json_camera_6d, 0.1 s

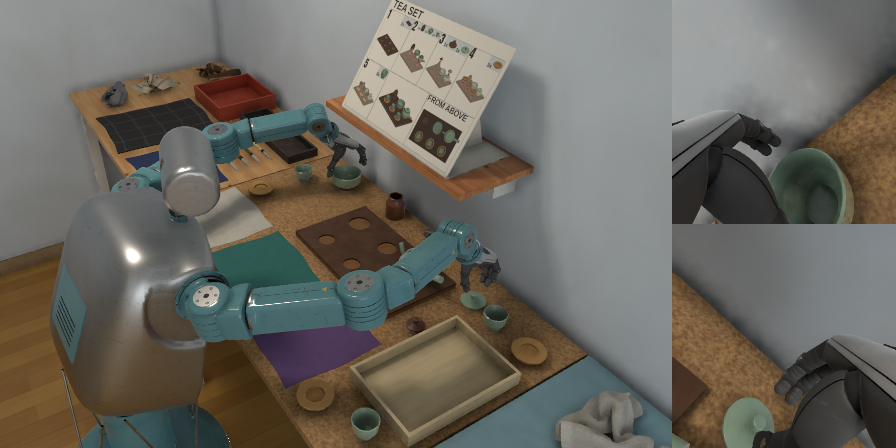R 342 146 1568, -1 81 59, 85 -30 43, 41, tips 15 20 124, 21 75 125, 4 75 125. L 34 -173 1993, -2 81 59, -81 34 -48, 96, tips 15 18 120, 21 -111 121, 4 -112 122. Base. Camera 1098, 1 -81 -59
{"right": {"position": [0.342, 0.146, 1.568], "rotation": [-0.527, -0.502, 0.686, 0.850, -0.303, 0.431], "gripper": 0.041, "thumb": [0.015, 0.020, 0.124], "index": [0.021, 0.075, 0.125], "middle": [0.004, 0.075, 0.125]}, "left": {"position": [0.034, -0.173, 1.993], "rotation": [0.588, 0.486, -0.646, -0.808, 0.337, -0.483], "gripper": 0.096, "thumb": [0.015, 0.018, 0.120], "index": [0.021, -0.111, 0.121], "middle": [0.004, -0.112, 0.122]}, "base": [0.000, 0.000, 0.000]}

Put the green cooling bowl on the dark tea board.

{"right": {"position": [0.342, 0.145, 1.568], "rotation": [-0.527, -0.502, 0.686, 0.850, -0.303, 0.431], "gripper": 0.041, "thumb": [0.015, 0.019, 0.124], "index": [0.021, 0.076, 0.125], "middle": [0.004, 0.075, 0.125]}, "left": {"position": [0.034, -0.164, 1.999], "rotation": [0.588, 0.486, -0.646, -0.808, 0.337, -0.482], "gripper": 0.096, "thumb": [0.015, 0.016, 0.120], "index": [0.021, -0.110, 0.121], "middle": [0.004, -0.111, 0.122]}, "base": [0.000, 0.000, 0.000]}
